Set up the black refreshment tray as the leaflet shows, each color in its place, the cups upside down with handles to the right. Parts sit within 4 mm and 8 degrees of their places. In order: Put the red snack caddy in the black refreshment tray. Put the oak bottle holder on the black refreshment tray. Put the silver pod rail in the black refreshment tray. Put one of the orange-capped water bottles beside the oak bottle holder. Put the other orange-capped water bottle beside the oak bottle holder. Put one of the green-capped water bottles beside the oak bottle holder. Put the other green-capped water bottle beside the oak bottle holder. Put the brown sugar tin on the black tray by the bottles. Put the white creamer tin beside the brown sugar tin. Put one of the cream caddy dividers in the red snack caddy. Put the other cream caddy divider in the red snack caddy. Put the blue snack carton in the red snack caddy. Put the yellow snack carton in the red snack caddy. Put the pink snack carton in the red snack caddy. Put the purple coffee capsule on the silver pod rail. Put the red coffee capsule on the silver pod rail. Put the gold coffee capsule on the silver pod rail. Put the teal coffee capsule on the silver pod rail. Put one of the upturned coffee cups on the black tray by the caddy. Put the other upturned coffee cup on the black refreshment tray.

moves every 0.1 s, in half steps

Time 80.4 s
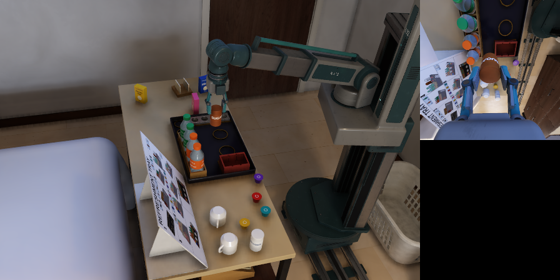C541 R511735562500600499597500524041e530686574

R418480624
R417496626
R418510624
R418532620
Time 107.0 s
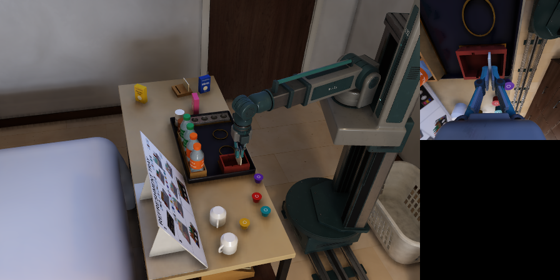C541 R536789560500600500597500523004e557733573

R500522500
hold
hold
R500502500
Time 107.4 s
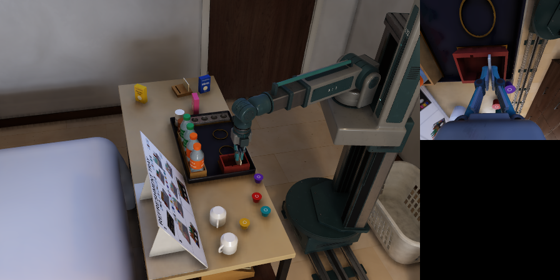C541 R536792560500600500597500523004e557736573

hold
hold
R500502500500500500511
hold
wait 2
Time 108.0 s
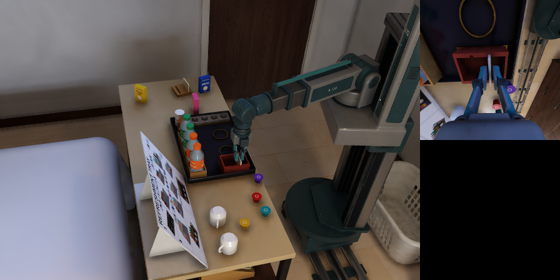C541 R536792560500600500597500523016e557736573

hold
hold
hold
hold
R500482500500500500505
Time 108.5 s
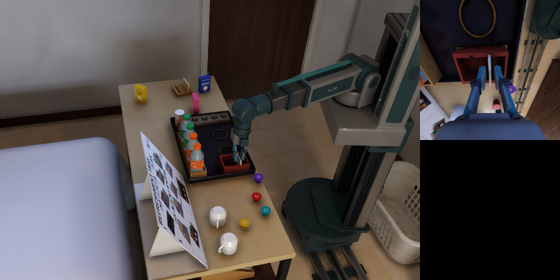C541 R536792560500600500597500523017e557736573

R497462506
R488440529
R475432559500498500500
R463442592500496500500
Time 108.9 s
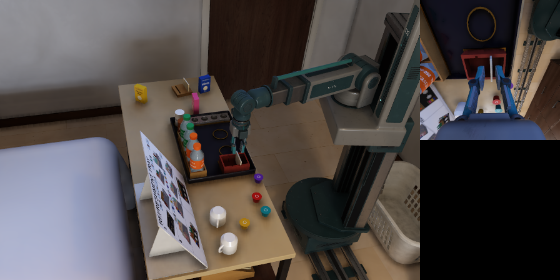C541 R534785564500600500597500524022e556730576

R453460615500496500500
R447478628500494500500
R445488634
R444494637500494500500
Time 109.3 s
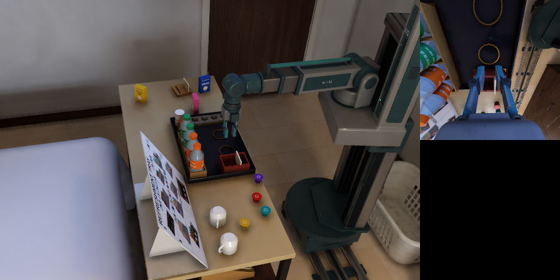C541 R526780584500600499596500527022e550726591

R444496637
R444498637502494500500
R442498637502494500500
R442498637502494500500
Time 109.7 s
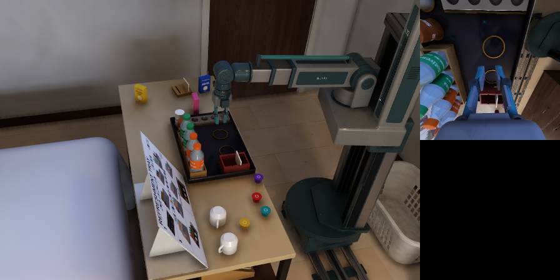C541 R517779606500600499596500530022e542725608

R442498637502494500500
R444498637
R444498635502496500500
R444498635502494500500
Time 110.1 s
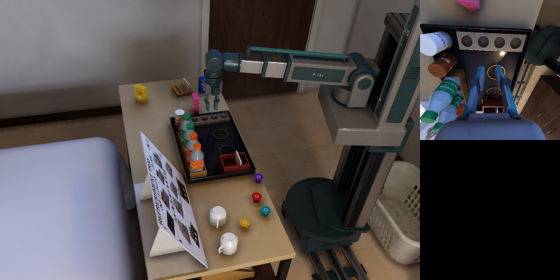C541 R508779627500600500595500532022e533725626

R444498635
R442496637500494500500
R442496637500494500500
R442496637
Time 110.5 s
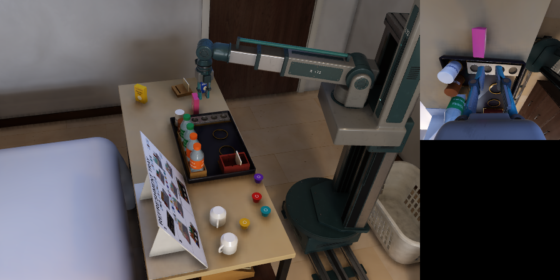C541 R500779645500600499594500535022e524724643

R444498637502494500500
R444498637
R444498637502494500500
R444502635
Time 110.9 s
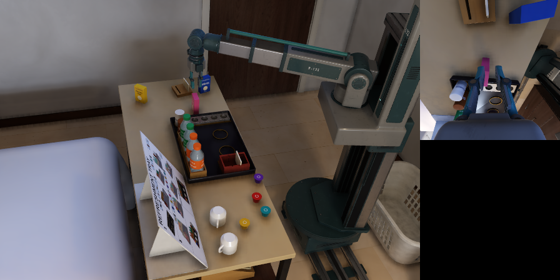C541 R490778669500600500593500538022e515724661

R444506635500494500500
R445518632
R448528624500494500500
R460540599
